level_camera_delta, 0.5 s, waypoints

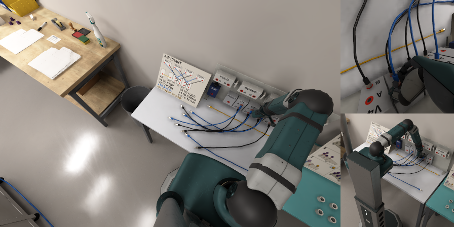R 630 893 420, 78 61 14, -62 71 33, 2, tips 20 34 106, 19 58 108, 7 45 63. Base. Camera 1846, 0 90 44, 100 0 0

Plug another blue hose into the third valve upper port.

R504498507500500499498t499514493i502486491m500500500 B500500500
